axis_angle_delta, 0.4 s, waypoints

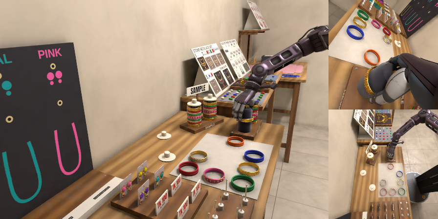R 399 -335 80, 0 0 -100, 58 82 0, 61, tips 13 4 105, 18 78 105, 3 77 106, -10 73 102, -23 75 92. Base. Camera 388 688 454, 33 -89 -32, -94 -34 -4

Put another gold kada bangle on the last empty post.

position: 0.0 0.0 -1.2; rotation: -0.58 -0.82 -0.03 0.1; gripper: 4.6; thumb: 0.0 0.8 0.0; index: -0.1 -0.8 0.1; middle: 0.1 -0.2 0.0; ring: 0.0 0.0 0.0; little: 0.0 0.1 0.0
base: 0.0 0.0 0.0
